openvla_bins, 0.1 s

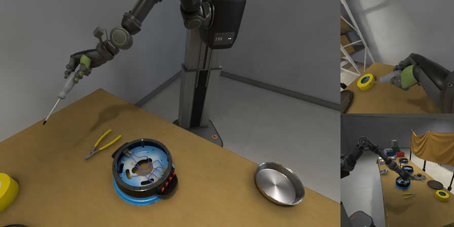R -333 -123 563, -39 92 -11, -88 -33 35, 18, tips 16 31 113, 25 63 113, 9 66 115, -12 41 61, -26 46 51. Camera 579, 2 -75 -66

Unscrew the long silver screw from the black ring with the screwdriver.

128 124 124 128 128 128 8 128 128 128 128 128 128 128 128 128 128 128 128 128 128 128
